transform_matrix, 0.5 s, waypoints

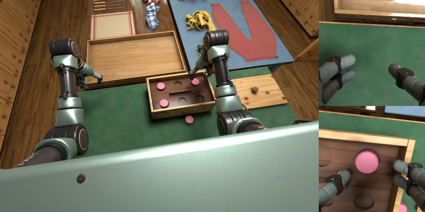R 536 -282 135, 4 0 -100, 16 -99 0, 61, tips 0 -40 146, 12 38 147, -12 38 146. L 564 257 144, 4 0 -100, 1 -100 0, 46, tips 0 32 146, 12 -31 147, -12 -31 146. Base. Camera 114 -9 769, 41 -6 -91, -15 -99 0
right matrix: 0.986 0.163 0.041 0.536 0.163 -0.987 0.005 -0.282 0.041 0.002 -0.999 0.135; gripper: 0.061; thumb: 0.000 -0.040 0.146; index: 0.012 0.038 0.147; middle: -0.012 0.038 0.146
left matrix: 0.999 0.007 0.042 0.564 0.007 -1.000 -0.002 0.257 0.042 0.002 -0.999 0.144; gripper: 0.046; thumb: 0.000 0.032 0.146; index: 0.012 -0.031 0.147; middle: -0.012 -0.031 0.146
base: 0.000 0.000 0.000

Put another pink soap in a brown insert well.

right matrix: 0.739 0.673 0.031 0.513 0.673 -0.739 0.027 -0.325 0.041 0.001 -0.999 0.143; gripper: 0.062; thumb: 0.000 -0.041 0.146; index: 0.012 0.039 0.147; middle: -0.012 0.039 0.146
left middle: -0.012 -0.030 0.146
